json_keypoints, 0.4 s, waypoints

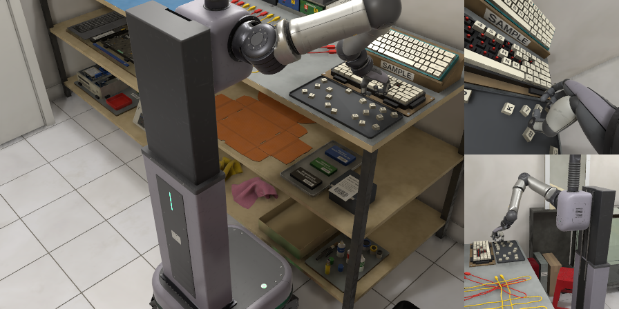R 451 -232 45, 0 0 -100, 80 -60 0, 11, tips 14 23 91, 15 56 92, 5 37 62, -8 34 55. Base. Camera -784 -1043 976, 50 60 -62, 75 -66 -4
{"arm": {"points": [451.1, -232.7, 164.7, 439.1, -223.1, 44.7, 463.8, -241.6, 44.7], "thumb": [14.4, 23.1, 90.6], "index": [14.5, 56.2, 91.5], "middle": [5.3, 36.8, 62.3], "ring": [-8.5, 33.9, 55.3]}, "base": [0.0, 0.0, 0.000]}

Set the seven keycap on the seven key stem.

{"arm": {"points": [452.0, -232.2, 126.4, 439.4, -223.3, 6.3, 464.3, -242.2, 6.4], "thumb": [14.5, 23.1, 91.3], "index": [14.4, 56.5, 91.6], "middle": [5.3, 36.8, 62.4], "ring": [-8.5, 33.9, 55.4]}}
